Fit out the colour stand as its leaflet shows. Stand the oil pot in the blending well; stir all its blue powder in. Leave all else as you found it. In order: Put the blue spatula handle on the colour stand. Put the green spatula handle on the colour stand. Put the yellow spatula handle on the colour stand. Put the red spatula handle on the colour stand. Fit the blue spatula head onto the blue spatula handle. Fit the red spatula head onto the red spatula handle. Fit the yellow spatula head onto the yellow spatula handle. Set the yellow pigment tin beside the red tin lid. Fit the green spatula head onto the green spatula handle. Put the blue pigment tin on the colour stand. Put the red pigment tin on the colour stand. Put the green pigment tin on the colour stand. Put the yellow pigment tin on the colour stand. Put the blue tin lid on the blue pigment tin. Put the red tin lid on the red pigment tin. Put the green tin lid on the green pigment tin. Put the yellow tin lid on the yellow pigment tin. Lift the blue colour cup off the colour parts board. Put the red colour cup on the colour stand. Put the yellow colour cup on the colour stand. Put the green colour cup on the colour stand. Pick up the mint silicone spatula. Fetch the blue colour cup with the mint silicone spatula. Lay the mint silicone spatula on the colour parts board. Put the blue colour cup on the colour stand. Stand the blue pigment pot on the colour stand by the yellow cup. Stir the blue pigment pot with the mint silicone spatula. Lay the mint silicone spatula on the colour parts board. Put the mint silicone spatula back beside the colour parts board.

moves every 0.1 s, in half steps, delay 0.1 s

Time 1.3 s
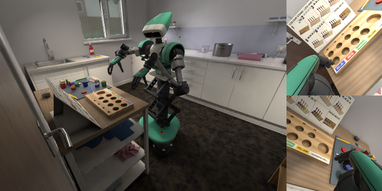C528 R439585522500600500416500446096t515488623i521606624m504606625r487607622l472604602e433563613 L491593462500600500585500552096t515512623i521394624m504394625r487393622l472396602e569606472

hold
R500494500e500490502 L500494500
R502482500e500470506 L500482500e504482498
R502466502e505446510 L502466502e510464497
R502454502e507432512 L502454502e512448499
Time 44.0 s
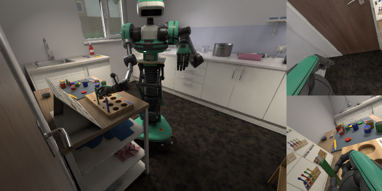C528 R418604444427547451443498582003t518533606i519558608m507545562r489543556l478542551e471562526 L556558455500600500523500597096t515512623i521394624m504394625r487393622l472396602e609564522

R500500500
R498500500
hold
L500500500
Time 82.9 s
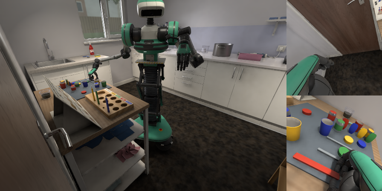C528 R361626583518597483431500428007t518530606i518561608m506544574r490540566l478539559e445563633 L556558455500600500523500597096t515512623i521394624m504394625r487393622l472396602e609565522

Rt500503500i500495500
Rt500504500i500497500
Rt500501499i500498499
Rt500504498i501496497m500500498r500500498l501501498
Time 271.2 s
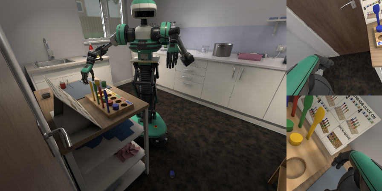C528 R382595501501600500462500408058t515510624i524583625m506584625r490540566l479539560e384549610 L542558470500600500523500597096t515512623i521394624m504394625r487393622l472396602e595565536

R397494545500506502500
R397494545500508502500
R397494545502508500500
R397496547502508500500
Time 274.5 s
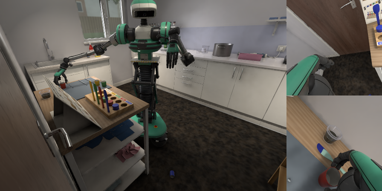C528 R303614534500600500444500417043t515517624i524575625m506577625r490540566l479539560e382547601 L542558470500600500523500597096t515512623i521394624m504394625r487393622l472396602e595565536

Rt500499500i500499500m500499500
Rt501504499i499498499m500500499r500500499l500500499
Rt501510498i499496499m500499499r500500497l500500497
Rt502514497i499494499m500495498
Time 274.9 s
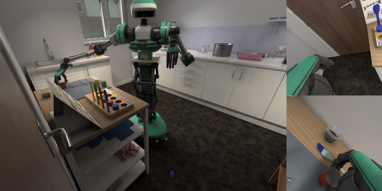C528 R303614534500600500444500417040t515519624i524574625m506574625r490540565l479539558e382547601 L542558470500600500523500597096t515512623i521394624m504394625r487393622l472396602e595565536

Rt501512498r500500497
Rt501513498i499491499m500493499r500500497l501501497
Rm500493499
Rr500500497
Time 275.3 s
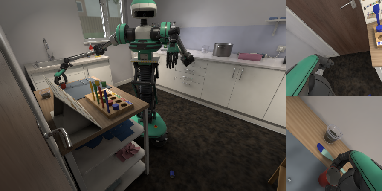C528 R303614534500600500444500417038t515520624i523574625m506573625r490540561l479540555e382547601 L542558470500600500523500597096t515512623i521394624m504394625r487393622l472396602e595565536

R502488498500498500500r500500497l500500498
R504468498500494500500
R515442491500488500500r500501497l500500498
R535426484502480500500
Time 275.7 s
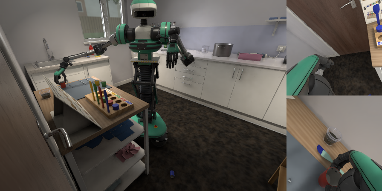C528 R304608533500600500447500415038t515520624i523573626m506573625r490540558l479540553e381545604 L542558470500600500523500597096t515512623i521394624m504394625r487393622l472396602e595565536

R560424472502476500500
R580434463500474498500r499501499l500501499e499478542
R595450458500474498500
R603462453500472498500
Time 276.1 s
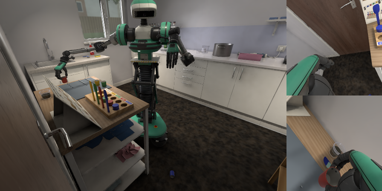C528 R318595527500600500463500407038t515520624i523573626m506573625r490542557l478541551e381541612 L542558470500600500523500597096t515512623i521394624m504394625r487393622l472396602e595565536

R607472453500472498500r500502499l500501499
R607480451500472498500
R609488451500472498500
R609492451500472498500e498496498
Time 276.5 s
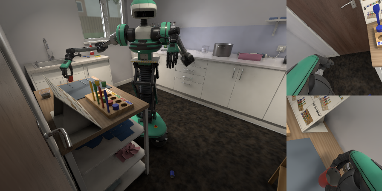C528 R340590517499600500481500402038t515520624i523573626m506573625r490543556l478542551e382543614 L542558470500600500523500597096t515512623i521394624m504394625r487393622l472396602e595565536

R609494453500472498500e494488494
R607496453500474498500e491486489
R607498451500474498500e491490481
R607502451500474498500
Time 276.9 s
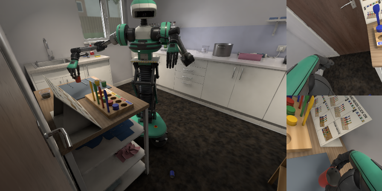C528 R362589508500600501500501400038t515520624i523573626m506573625r490543556l478542551e380540612 L542558470500600500523500597096t515512623i521394624m504394625r487393622l472396602e595565536

R607502451498472500500
R605504451498472500500
R605506451500474498500
R605508451500474498500
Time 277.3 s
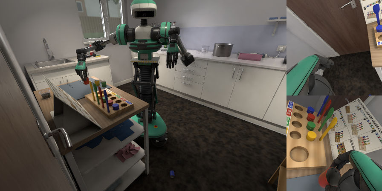C528 R383590498500600501519501402038t515520624i523573626m506573625r490543556l478542551e379540605 L542558470500600500523500597096t515512623i521394624m504394625r487393622l472396602e595565536

R607508451498474498500
R607508449498472500500
R607508449500474500500
R605508447500474498500
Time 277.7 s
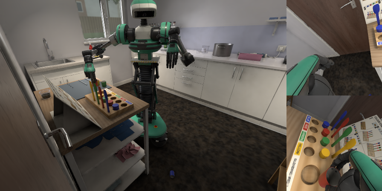C528 R405592488500600501537501407038t515520624i523573626m506573625r490543556l478542551e383550592 L542558470500600500523500597096t515512623i521394624m504394625r487393622l472396602e595565536

R605510447498474498500
R603512445498472500500
R603512445498472500500
R602512443500474500500
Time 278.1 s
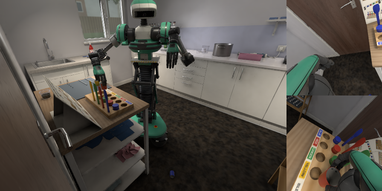C528 R426594477500600500554500416038t515520624i523573626m506573625r490543556l478542551e391558576 L542558470500600500523500597096t515512623i521394624m504394625r487393622l472396602e595565536

R600514441500474498500
R598516437500474498500
R590518434498474500500
R580522431498476500500
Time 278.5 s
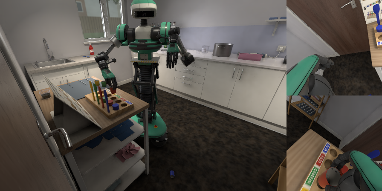C528 R447597465500600501569500427038t515520624i523573626m506573625r490543556l478542551e403561559 L542558470500600500523500597096t515512623i521394624m504394625r487393622l472396602e595565536

R556522436498480500500
R525520450498486498500
R502516466498492500500
R495512480
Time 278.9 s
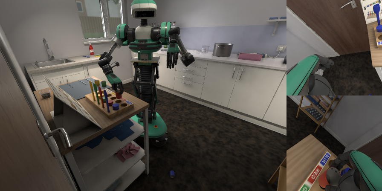C528 R454602454500600501577500436038t515520624i523573626m506573625r490543556l478542551e413559548 L542558470500600500523500597096t515512623i521394624m504394625r487393622l472396602e595565536

R497506490
hold
hold
R498500500
hold
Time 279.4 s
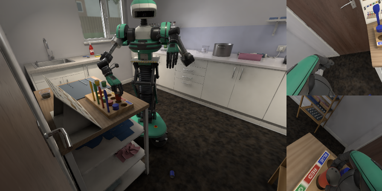C528 R454602453500600500577500436038t515520624i523573626m506573625r490543556l478542551e414559547 L542558470500600500523500597096t515512623i521394624m504394625r487393622l472396602e595565536

hold
hold
R498500498500500498500
R498504496502500496500
R496508496502500496500
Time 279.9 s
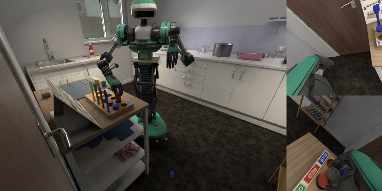C528 R453603452501600500577499436038t515520624i523573626m506573625r490543556l478542551e414559547 L542558470500600500523500597096t515512623i521394624m504394625r487393622l472396602e595565536

R498510498
R498512500
R500512500
R500512500
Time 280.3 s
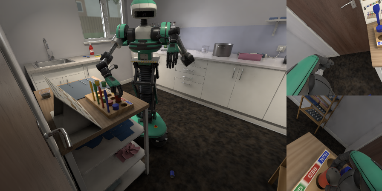C528 R453605452502600501577499436038t515520624i523573626m506573625r490543556l478542551e415559547 L542558470500600500523500597096t515512623i521394624m504394625r487393622l472396602e595565536

R502510500
R500512500
R500512500
R500512500
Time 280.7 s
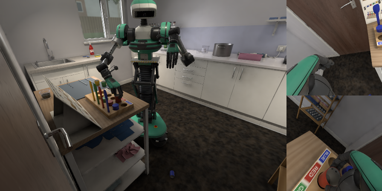C528 R453607452502600501577499436038t515520624i523573626m506573625r490543556l478542551e415560547 L542558470500600500523500597096t515512623i521394624m504394625r487393622l472396602e595565536

R502512502
R500512502
R500510500
R500510500
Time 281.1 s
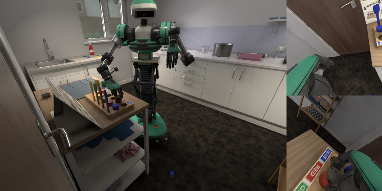C528 R453610452502600501577499436038t515520624i523573626m506573625r490543556l478542551e416560547 L542558470500600500523500597096t515512623i521394624m504394625r487393622l472396602e595565536

R500512500
R498512500
R500512500
R500510500
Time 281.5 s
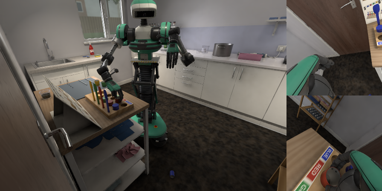C528 R453612452502600501577499436038t515520624i523573626m506573625r490543556l478542551e417561547 L542558470500600500523500597096t515512623i521394624m504394625r487393622l472396602e595565536

R500508502
R500500500
hold
R500500500
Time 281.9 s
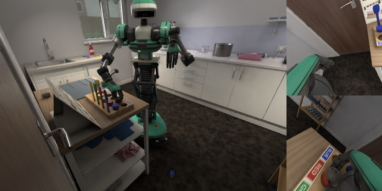C528 R453613452502600501577499436038t515520624i523573626m506573625r490543556l478542551e417561547 L542558470500600500523500597096t515512623i521394624m504394625r487393622l472396602e595565536

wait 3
R500502500t501509499i500495499m500497499
Rt500502500i500499500m500499500
Rt500499500i500501500m500501500
Rt500499500i500502500m500502500
Rt500498500i500502500m500502500
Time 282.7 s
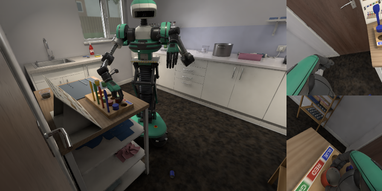C528 R453613452502600501577499436041t514518624i524574626m506574625r490543556l478542551e417561547 L542558470500600500523500597096t515512623i521394624m504394625r487393622l472396602e595565536

R500498500t500498500i500503500m500503500
R500476502t500494500i500506500m500506500r500499502l500499501
R498452502t501498500i500502500m500503500r500498505l501498505
R493424511500504500500t501494500i500506500m500506500r500499504l500499504
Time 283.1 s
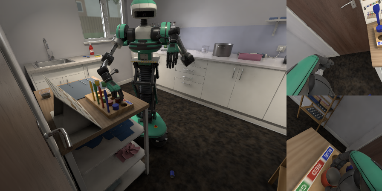C528 R453610452502600501577499436049t514515624i524579626m506578625r490543557l478541551e415560547 L542558470500600500523500597096t515512623i521394624m504394625r487393622l472396602e595565536

R483410523500508500500r500498506l501498504
R467412544500510500500r500499505l500499504
R452424563500510500500l501499504
R441442580502510500500
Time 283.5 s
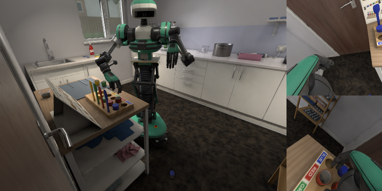C528 R449593458502600500573499432057t515510624i524583626m506583625r490541564l478539557e405559554 L542558470500600500523500597096t515512623i521394624m504394625r487393622l472396602e595565536

R436456588502510500500r500500502
R432474595502510500500l500500501
R430484595502510500500
R430492597502510500500
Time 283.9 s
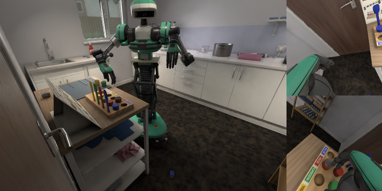C528 R435585476502600499568498427058t515510624i524583626m506583625r490541566l479539559e392558572 L542558470500600500523500597096t515512623i521394624m504394625r487393622l472396602e595565536

R428496595502510500500
R428504597502510500500
R430506595502510500500
R439508584502508500500e462422599
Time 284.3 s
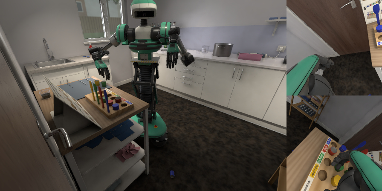C528 R421585494502600499562498422058t515510624i524583626m506583625r490541566l478539559e382549595 L542558470500600500523500597096t515512623i521394624m504394625r487393622l472396602e595565536

R448508570502506500500e469412580
R456508561502506500500e487440569
R456510563502506500500e517506575
R449512574502506500500e544554583
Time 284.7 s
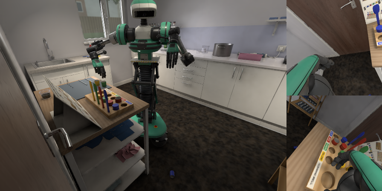C528 R410587509502600499558499418058t515510624i524583626m506583625r490541566l478539559e379539611 L542558470500600500523500597096t515512623i521394624m504394625r487393622l472396602e595565536

R435514584500508500500e558560590
R430518591502510502500
R430526595502512502500
R430530593502510502500
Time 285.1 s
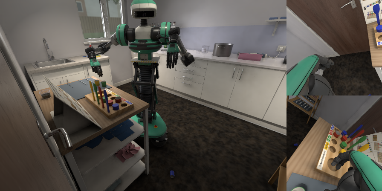C528 R397590525501600499552499415058t515510624i524583626m506583625r490541566l478539559e392549629 L542558470500600500523500597096t515512623i521394624m504394625r487393622l472396602e595565536

R434538589502510502500
R439544580502510502500
R454546563502508500500
R472542538502506500500
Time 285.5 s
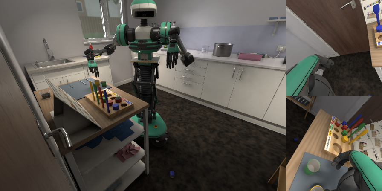C528 R384597542500600499546499411058t515510624i524583626m506583625r490541566l478539559e403553639 L542558470500600500523500597096t515512623i521394624m504394625r487393622l472396602e595565536

R487534517
R492522507
R496510502
R498504502
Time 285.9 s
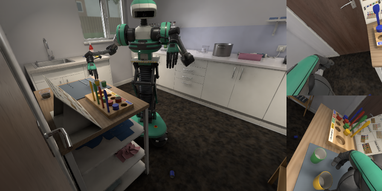C528 R382603546501600500544499410058t515510624i524583626m506583625r490541566l478539559e404554640 L542558470500600500523500597096t515512623i521394624m504394625r487393622l472396602e595565536

R500502502
hold
hold
R500502500
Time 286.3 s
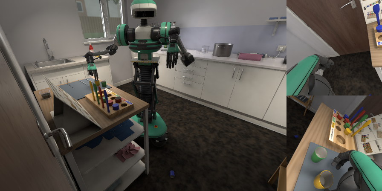C528 R381604546500600500545500410058t515510624i524583626m506583625r490541566l478539559e405554640 L542558470500600500523500597096t515512623i521394624m504394625r487393622l472396602e595565536

R502512500
R502524502500502500500
R502530502e502500502
R500532502
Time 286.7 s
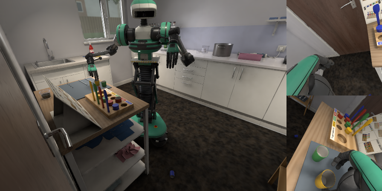C528 R382608546500600500544500410058t515510624i524583626m506583625r490541566l478539559e405554640 L542558470500600500523500597096t515512623i521394624m504394625r487393622l472396602e595565536

R500528500
R500522500t500503500i500498500m500497500
R500514500t500509500i500492500m500492500
R500508500t500512500i500488500m500488500
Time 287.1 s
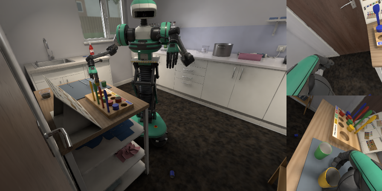C528 R382612547501600500544500410053t515513624i524581626m506580625r490541566l478539559e405555640 L542558470500600500523500597096t515512623i521394624m504394625r487393622l472396602e595565536

R500504500t500511500i500488500m500488500
Rt500509500i500494500m500495500
Rt500501499i500498499m500499499
Rt500507499i499497499m500498499r500500498l500500499
Rt501512497i499493498m500494498r500500497l501500497
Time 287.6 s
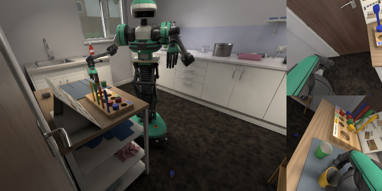C528 R382613546500600500544500410040t515518624i524573625m506573625r490541566l478539559e405555640 L542558470500600500523500597096t515512623i521394624m504394625r487393622l472396602e595565536

Rt501515497
Rt501515497i499491498m500492498r500500497l501501497
Rr500500497l501501497
hold
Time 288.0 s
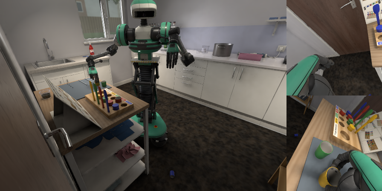C528 R382613547500600500544500410038t515520624i524572625m506572625r490541562l479540555e405555640 L542558470500600500523500597096t515512623i521394624m504394625r487393622l472396602e595565536

R502488500i499492499r500500497l500500498
R502468498500502500500l500500498
R505444492500506500500
R513424481500510500500r500501497l500501498
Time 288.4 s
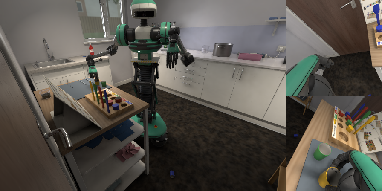C528 R382607546500600500542500409038t515520624i524573626m506572625r490541559l479540553e405554640 L542558470500600500523500597096t515512623i521394624m504394625r487393622l472396602e595565536

R526418464500512500500
R538424443502514500500
R549442425500514500500
R558462414500514500500r499501499l500501499
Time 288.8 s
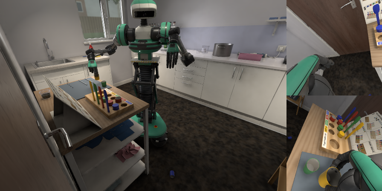C528 R389593536500600500534500406038t515520624i524572626m506572625r490541557l479541551e400553637 L542558470500600500523500597096t515512623i521394624m504394625r487393622l472396602e595565536

R562482408500514500500
R562496406500514500500
R562508406498514500500
R562514408498514500500
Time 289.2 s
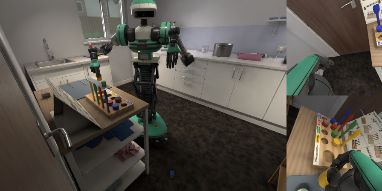C528 R402591517500600501525501403038t515520624i524572626m506572625r490542556l478542551e388549622 L542558470500600500523500597096t515512623i521394624m504394625r487393622l472396602e595565536

R560520408498516500500e466498406
R558522408498516500500e494534402
R560524408498516500500
R562526408498514500500
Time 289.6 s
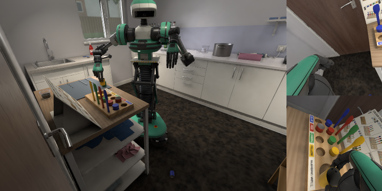C528 R414595499500600501514501401038t515520624i524572626m506572625r490542556l478542551e386554602 L542558470500600500523500597096t515512623i521394624m504394625r487393622l472396602e595565536

R562526408498514500500
R560526412498512500500
R551524428498510502500
R537522449498506502500
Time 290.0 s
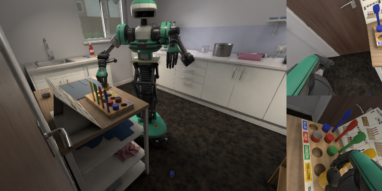C528 R426600481500600501506501400038t515520624i524572626m506572625r490542556l478542551e396566584 L542558470500600500523500597096t515512623i521394624m504394625r487393622l472396602e595565536

R522518470498504500500
R511512485
R506506494
R502504496
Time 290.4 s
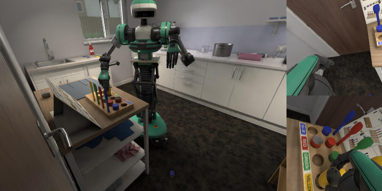C528 R429603477500600500504500400038t515520624i524572626m506572625r490542556l478542551e399568580 L542558470500600500523500597096t515512623i521394624m504394625r487393622l472396602e595565536

R502502498
hold
hold
hold
R500500502498502500500
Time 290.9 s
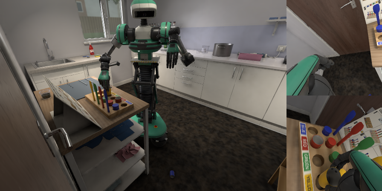C528 R429603477500600500504500400038t515520624i524572626m506572625r490542556l478542551e400568580 L542558470500600500523500597096t515512623i521394624m504394625r487393622l472396602e595565536

R498504504496502498500
R496508504496500498500
R498512502
R500512502
